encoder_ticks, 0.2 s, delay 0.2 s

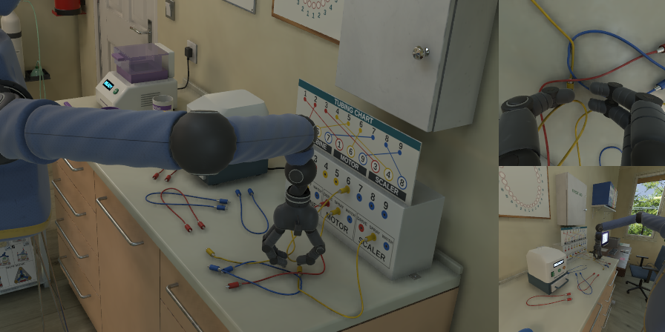R joints 114 54 -125 105 -72 9 -18, 731 -421 931, 0 0 -100, -92 40 0, 21, tips 0 -23 159, 15 21 160, -15 21 160. Torso joints 686. Base. Camera 79 -1747 1909, 33 84 -44, 94 -34 5
3344,2662,630,3245,1229,2154,1845,21,0,-23,159,15,21,160,-15,21,160,686,0,0,2048

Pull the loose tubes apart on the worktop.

3324,2643,635,3222,1239,2154,1857,21,0,-23,159,15,21,160,-15,21,160,686,0,0,2048
